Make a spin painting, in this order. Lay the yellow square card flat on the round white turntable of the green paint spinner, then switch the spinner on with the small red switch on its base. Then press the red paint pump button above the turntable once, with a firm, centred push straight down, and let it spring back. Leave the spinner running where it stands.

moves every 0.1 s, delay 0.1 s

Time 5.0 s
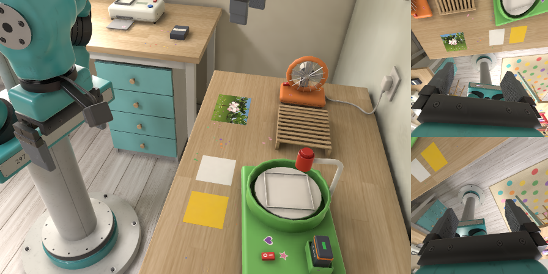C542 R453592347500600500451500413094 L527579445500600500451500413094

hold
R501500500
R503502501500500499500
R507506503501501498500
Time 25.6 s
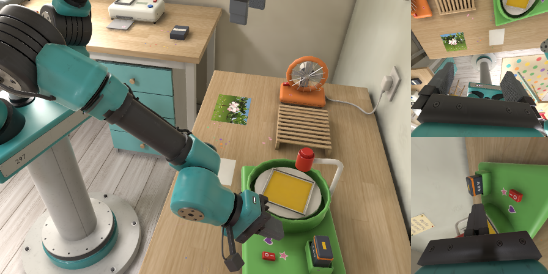C542 R543650352588547493453588491000 L527579445500600500451500413094

R506455518490495495500
R507455520490495494500
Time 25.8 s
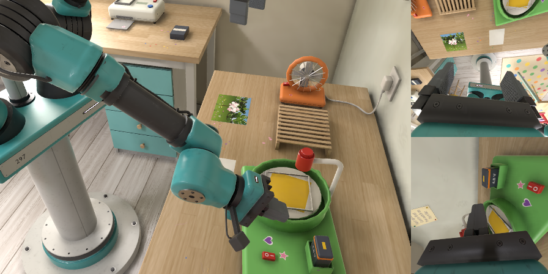C542 R545637357591542493458589481000 L527579445500600500451500413094

R511461522491496495500
R515468526492497496500
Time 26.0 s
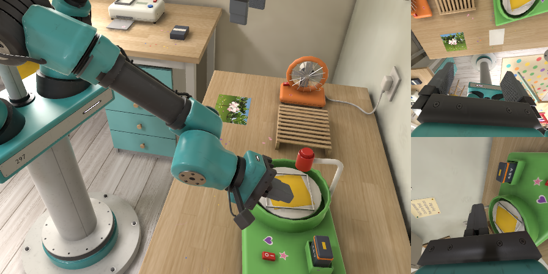C542 R547630360592538493462589475000 L527579445500600500451500413094

R518482528495498497500
R520493529497498498500
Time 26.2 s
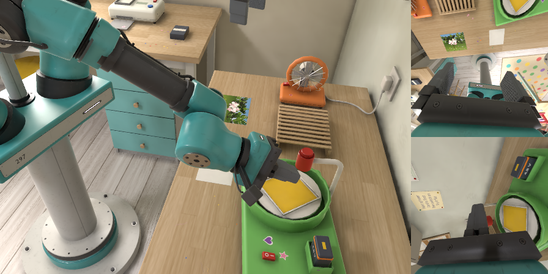C542 R551624368593535493465588469000 L527579445500600500451500413094

R521502529
R521505528
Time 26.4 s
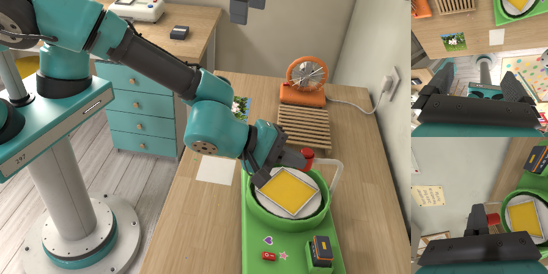C542 R554624372594534494466588468000 L527579445500600500451500413094

R518506523
R513504517
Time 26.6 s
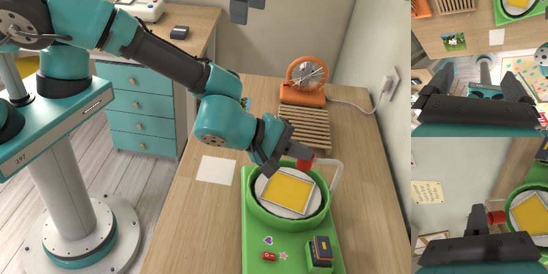C542 R560625380594534494466588468000 L527579445500600500451500413094

R506502509
R502500503
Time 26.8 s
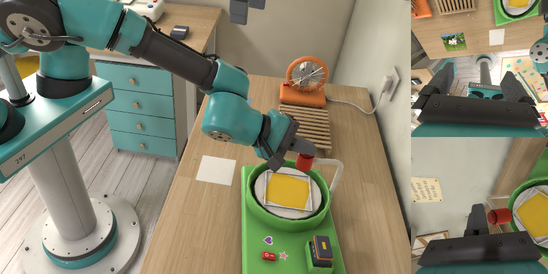C542 R561626382594534494466588468000 L527579445500600500451500413094

hold
hold
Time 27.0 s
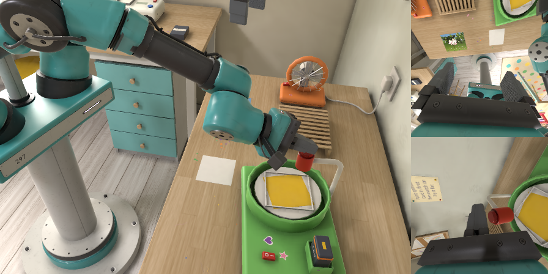C542 R561626382594534494466588468000 L527579445500600500451500413094

hold
hold
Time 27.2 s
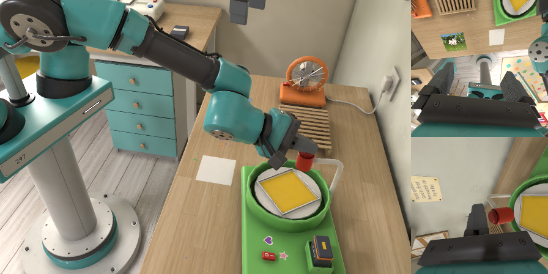C542 R561626382594534494466588468000 L527579445500600500451500413094

hold
hold
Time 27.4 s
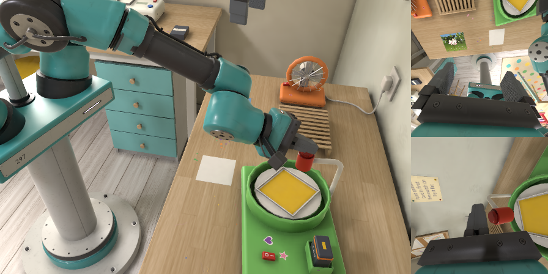C542 R561626382594534494466588468000 L527579445500600500451500413094

hold
hold
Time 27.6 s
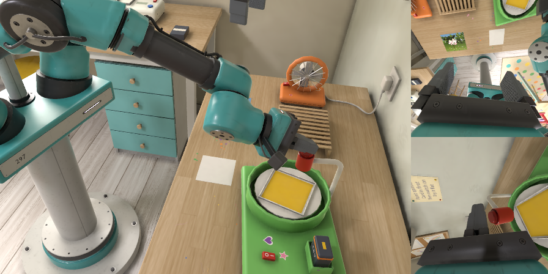C542 R561626382594534494466588468000 L527579445500600500451500413094

hold
R501506500
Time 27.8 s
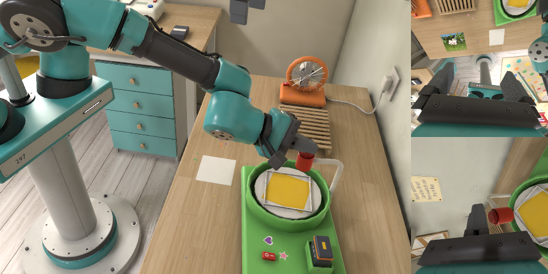C542 R561626382594534494466588468000 L527579445500600500451500413094

R501511500
R501510500
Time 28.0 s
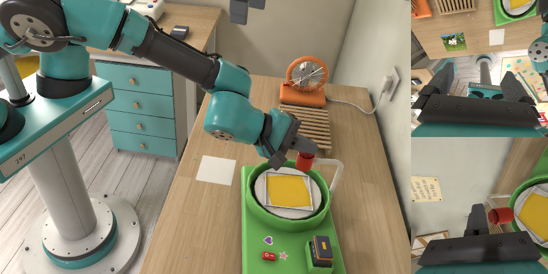C542 R562628382594534494466588468000 L527579445500600500451500413094

R500506500
R500505499
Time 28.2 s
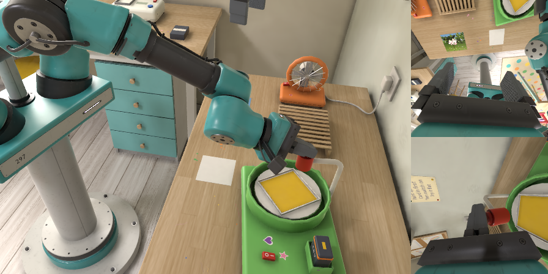C542 R562629382594534494466588468000 L527579445500600500451500413094

R500505499
R500505499
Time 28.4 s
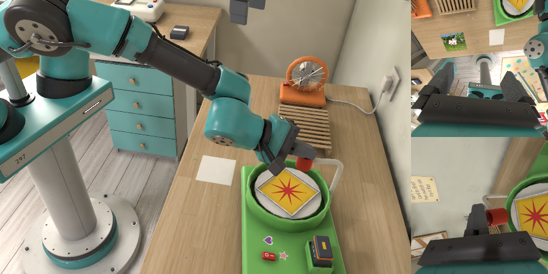C542 R562630382594534494466588468000 L527579445500600500451500413094

R500505500
R500505500
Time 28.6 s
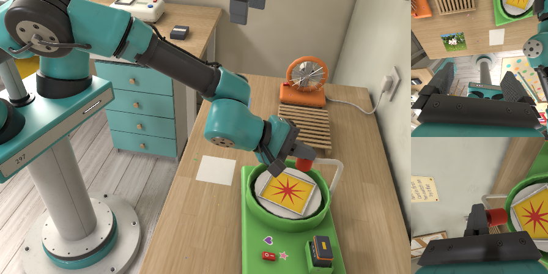C542 R562631382594534494466588468000 L527579445500600500451500413094

hold
R500502499
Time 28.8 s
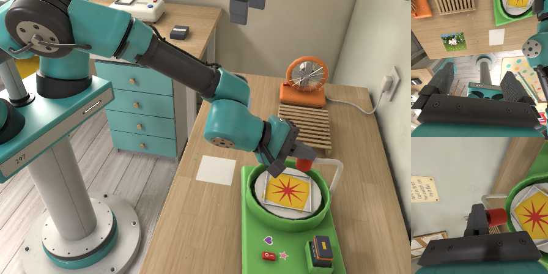C542 R562631382594533494466589468000 L527579445500600500451500413094

R500500499
R500498499
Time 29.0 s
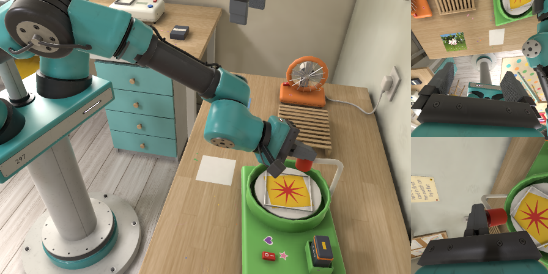C542 R562631382594534494466589468000 L527579445500600500451500413094

R500496500
R500493500
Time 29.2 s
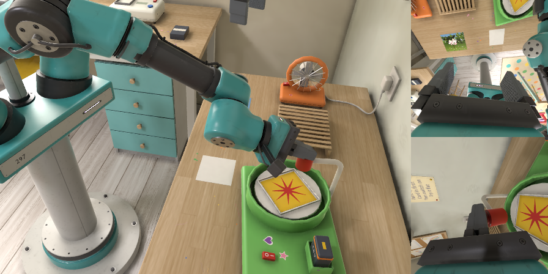C542 R562630382594534494466588468000 L527579445500600500451500413094

R500490500
R500487499
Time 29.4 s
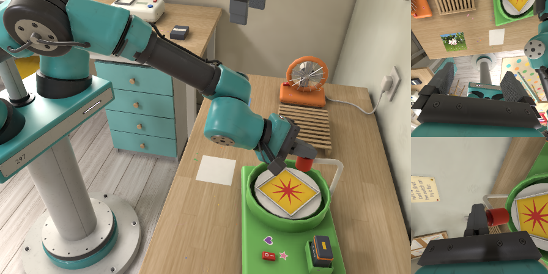C542 R562628382594534494466588468000 L527579445500600500451500413094

R500486500
R500491500
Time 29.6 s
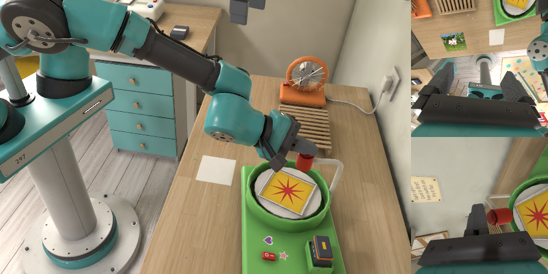C542 R562625382594534494466588468000 L527579445500600500451500413094

hold
hold
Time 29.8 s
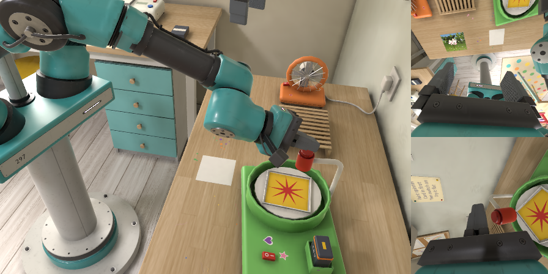C542 R562624382594534494466588468000 L527579445500600500451500413094

hold
hold
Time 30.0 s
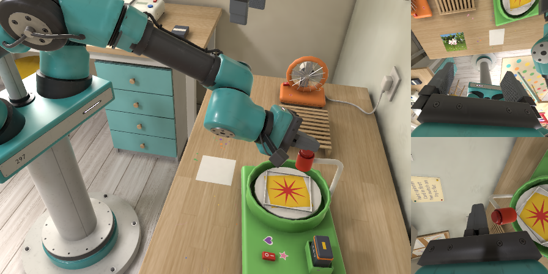C542 R562624382594534494466588468000 L527579445500600500451500413094

hold
hold
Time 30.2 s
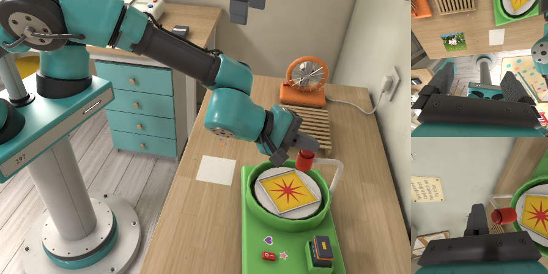C542 R562624382594534494466588468000 L527579445500600500451500413094

hold
hold
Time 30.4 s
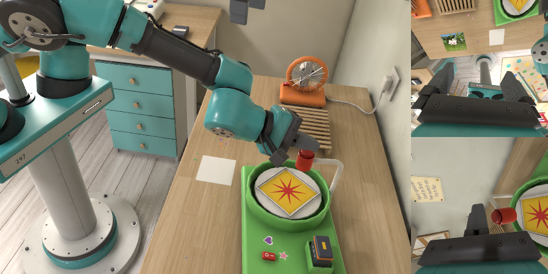C542 R562624382594534494466588468000 L527579445500600500451500413094

hold
R492498501500500500540
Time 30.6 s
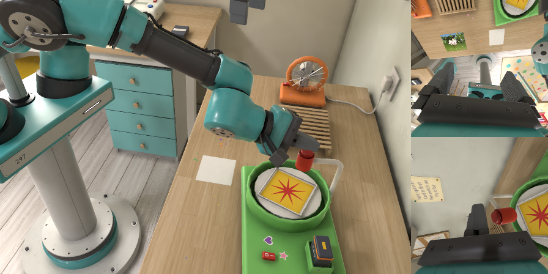C542 R562624382594534494466588468000 L527579445500600500451500413094

R482495502500500500540
R470491502500500500540
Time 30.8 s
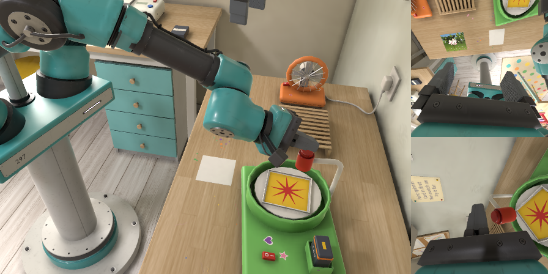C542 R558623382594534494466588468008 L527579445500600500451500413094

R461491503500500500540
R456488504500500500540
